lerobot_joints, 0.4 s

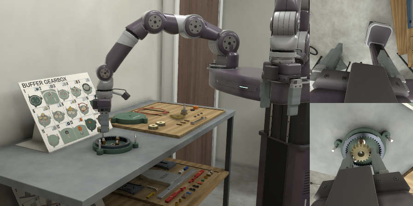R joints 11 66 6 70 0 37 9, 551 -284 87, 0 0 -100, -35 -94 0, 47. L joints 39 -5 28 128 0 29 -39, 248 341 274, 0 0 -100, 0 -100 0, 94. Torso joints 863. Base. Camera 973 1088 483, -42 -89 -20, -91 42 1
{"right_j1.pos": 11.1, "right_j2.pos": 66.1, "right_j3.pos": 6.3, "right_j4.pos": 70.4, "right_j5.pos": 0.3, "right_j6.pos": 37.1, "right_j7.pos": 9.3, "right_grip.pos": 50, "left_j1.pos": 39.2, "left_j2.pos": -5.2, "left_j3.pos": 28.0, "left_j4.pos": 128.3, "left_j5.pos": 0.0, "left_j6.pos": 28.9, "left_j7.pos": -39.2, "left_grip.pos": 100, "t1.pos": 863.5, "forward.pos": 0.0, "left.pos": 0.0, "turn_left.pos": 0.0}

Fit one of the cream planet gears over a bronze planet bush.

{"right_j1.pos": 11.2, "right_j2.pos": 70.4, "right_j3.pos": 6.8, "right_j4.pos": 67.4, "right_j5.pos": 0.3, "right_j6.pos": 35.3, "right_j7.pos": 9.2, "right_grip.pos": 39, "left_j1.pos": 39.3, "left_j2.pos": -5.2, "left_j3.pos": 28.0, "left_j4.pos": 128.3, "left_j5.pos": 0.0, "left_j6.pos": 28.9, "left_j7.pos": -39.3, "left_grip.pos": 100, "t1.pos": 863.5, "forward.pos": 0.0, "left.pos": 0.0, "turn_left.pos": 0.0}
